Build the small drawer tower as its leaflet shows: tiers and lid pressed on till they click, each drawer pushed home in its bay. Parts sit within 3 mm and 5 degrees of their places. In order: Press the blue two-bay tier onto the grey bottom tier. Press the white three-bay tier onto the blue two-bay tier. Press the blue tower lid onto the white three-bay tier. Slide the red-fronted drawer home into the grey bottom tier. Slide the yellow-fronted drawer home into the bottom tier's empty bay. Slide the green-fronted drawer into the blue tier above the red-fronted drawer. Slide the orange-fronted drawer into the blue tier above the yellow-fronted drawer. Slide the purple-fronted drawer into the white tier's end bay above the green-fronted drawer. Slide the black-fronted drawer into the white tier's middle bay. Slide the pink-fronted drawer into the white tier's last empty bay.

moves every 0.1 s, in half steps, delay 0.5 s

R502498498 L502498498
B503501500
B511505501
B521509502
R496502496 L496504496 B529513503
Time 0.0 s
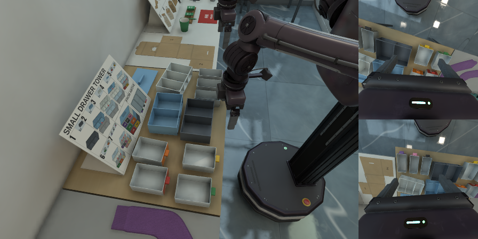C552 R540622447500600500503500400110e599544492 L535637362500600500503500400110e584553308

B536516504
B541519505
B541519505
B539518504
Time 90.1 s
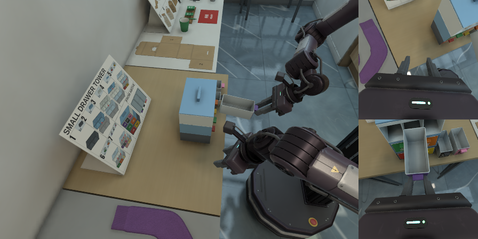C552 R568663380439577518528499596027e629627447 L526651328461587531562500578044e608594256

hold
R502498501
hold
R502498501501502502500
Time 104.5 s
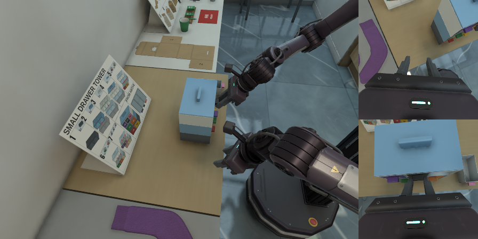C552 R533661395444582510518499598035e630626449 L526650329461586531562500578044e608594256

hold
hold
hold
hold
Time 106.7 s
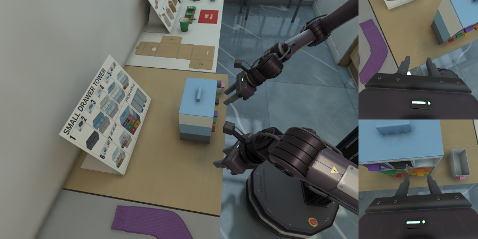C552 R544666409443582511517499598048e645625465 L526650328461587531562500578044e608594256

R518536582
R517532564
R511524541
R508516523500500500500e506500500
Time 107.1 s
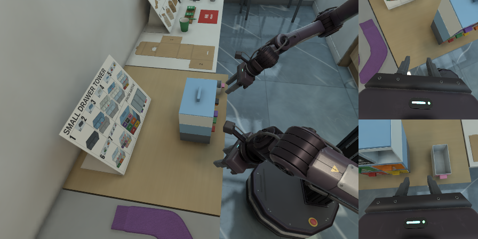C552 R549674433443582510517499598048e658620474 L526650329461586531562500578044e608594256

R505506509
hold
hold
hold
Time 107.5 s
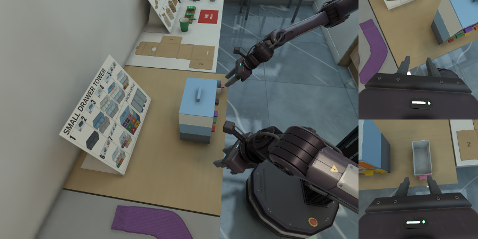C552 R552682450443582511517499598048e663615479 L526650329461587531562500578044e608594256

hold
hold
R501498498
hold
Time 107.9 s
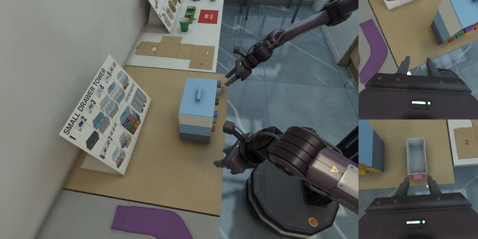C552 R552683452443582510517499598048e664615479 L526650329461587531562500578044e608594256

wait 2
R500516500498500501500
R496532499
R494538500
R492536502500500500460
R494528502500500500460
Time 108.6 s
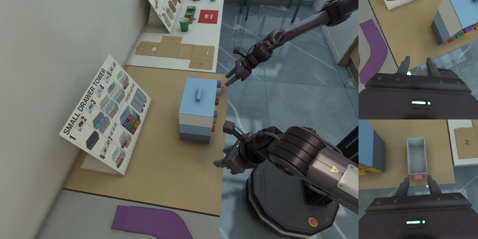C552 R552683451443582510517499598048e664616479 L526650329461587531562500578044e608594256

R498518501500500500460
hold
R502500499500500500463
R502500499
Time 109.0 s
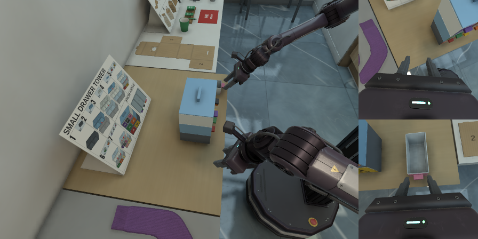C552 R550691452444582510517500598048e661618477 L526650329461587531562500578044e608594256

hold
hold
hold
hold
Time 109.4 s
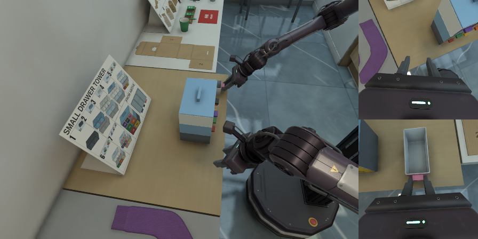C552 R550694451444582510517500598027e661618476 L526650329461587531562500578044e608594256

R514488492
R527476478
R547460458
R565450443e538484510
R574444430501500502500e539482512
R573444426501498502500
R566444424501496504500
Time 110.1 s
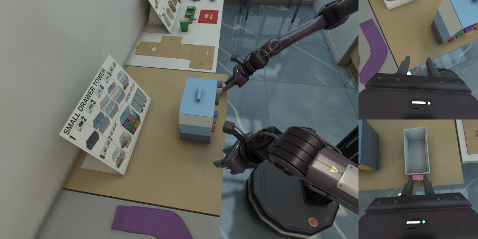C552 R553692449444582510517500598027e663617477 L526651329461587531562500578044e608594256

R557444420502494506500
R541450422502494506500
R526456427500494506500
R509460435500492506500
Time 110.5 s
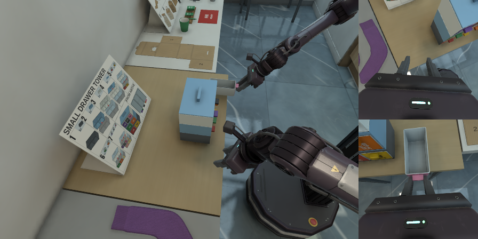C552 R568680435443582510517500599027e670613481 L527650329461587531562500578044e608593256

R487466444502492506500
R471474456502492506500
R473484476
R482492495499498504500
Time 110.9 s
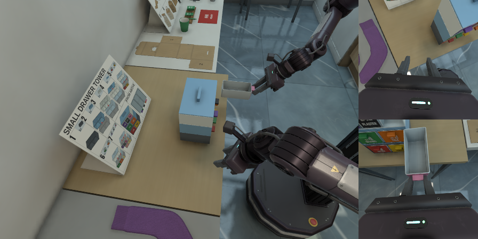C552 R577669418439579507512500599027e663611484 L526650329461587531562500578044e608594256

hold
hold
R502498501500500500500
R502498499
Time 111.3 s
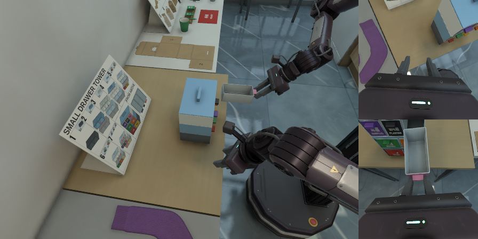C552 R572663408437577505507499600027e653614480 L526651328461587531562500578044e608594256

hold
hold
hold
hold
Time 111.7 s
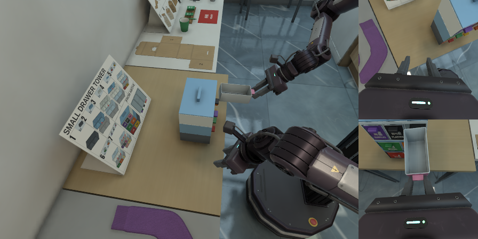C552 R571663409436576504506500600027e654614480 L527650329461587531562500578044e608593256

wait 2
R494500500
R487500499
R488498501
R490500503
R495504504
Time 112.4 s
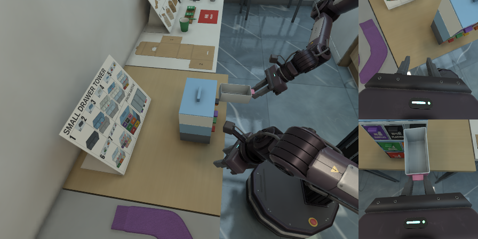C552 R571663408436577504506500600027e654614480 L526650329461587531562500578044e608593256

R500508506
R499504511e521510492
R497500511e522512488
R486494504499506496500e506520478
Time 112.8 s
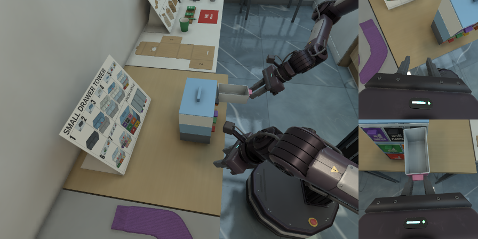C552 R568663408436577504506500600027e655616478 L526650328461587531562500578044e608593256

R475492499501510496500
R481494499
hold
R501498504500502500500
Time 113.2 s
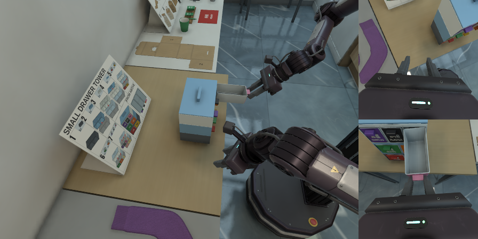C552 R567664410436576504505500600027e659618476 L526650328461587531562500578044e608594256

hold
R504498505
R499496504500502500500
R479492499499508496500
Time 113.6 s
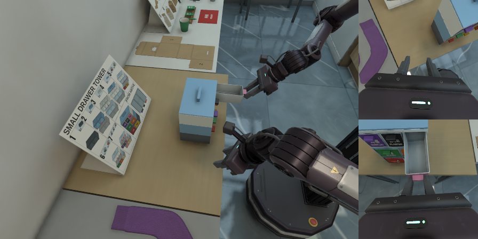C552 R563663409437578506509500600027e656620473 L526651328461587531562500578044e608594256

R456488498500512492500
R438488500500512492500
R433490504498510494500
R436494509
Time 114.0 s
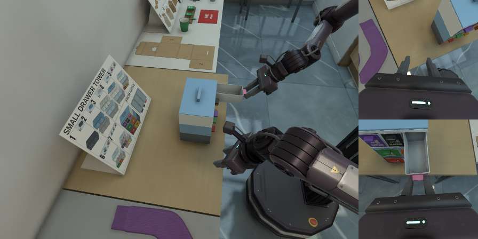C552 R563663409438578506509500600027e657621472 L526650328461586531562500578044e608594256

R443496511
R451498511
R457498510
R471498506
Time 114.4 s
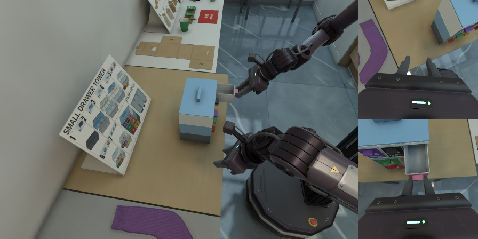C552 R550661409444582510518500598027e652629458 L526651328461587531562500578044e608594256

R483498505500500500517
R493498504
R501498502
hold
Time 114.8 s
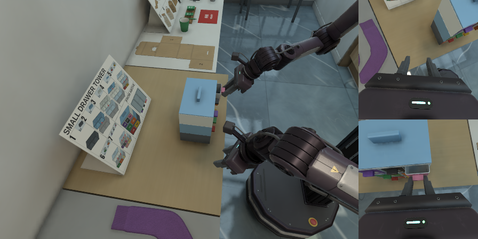C552 R538661411444582510518500598027e646632450 L526650329461586531562500578044e608593256

hold
hold
hold
hold
